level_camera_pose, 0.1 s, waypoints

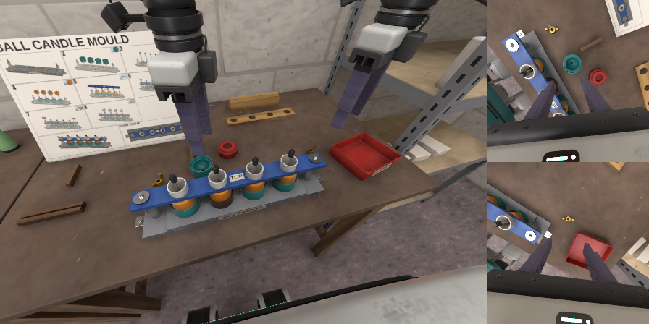R 237 218 340, 0 100 0, 76 0 65, 70. L -86 234 277, 0 100 0, 6 0 100, 58. Base. Camera 1170, 0 74 67, 100 0 0
R559554335500600500576500565070 L478558319500600500506500600058 B500500500

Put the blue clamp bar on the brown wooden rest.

R559555335500600500575500566070 L491553309500600500489500599058
